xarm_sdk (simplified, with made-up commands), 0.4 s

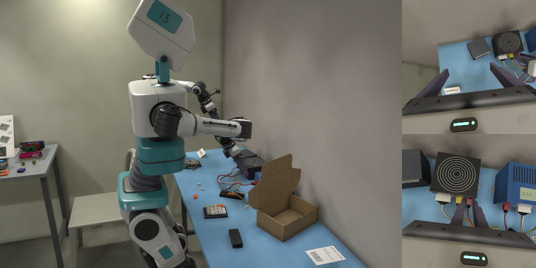R 473 110 48, 46 -1 -89, 0 -100 1, 23. L 426 370 209, 45 0 -89, -2 -100 0, 128. Base. Camera -100 -1320 784, 23 92 -33, 97 -25 -2
right.set_servo_cartesian([472.6, 110.2, 47.5, 179.1, -27.4, 0.2])
right.set_gripper_position(153)
left.set_servo_cartesian([425.7, 369.8, 208.9, -179.8, -27.0, -1.1])
left.set_gripper_position(848)
base.move(0.0, 0.0, 0.0)

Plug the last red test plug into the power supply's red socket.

right.set_servo_cartesian([468.0, 110.5, 65.6, 179.4, -27.8, 0.0])
left.set_servo_cartesian([425.7, 369.8, 208.8, -179.8, -27.0, -1.1])
left.set_gripper_position(850)
base.move(0.1, 0.0, 0.0)
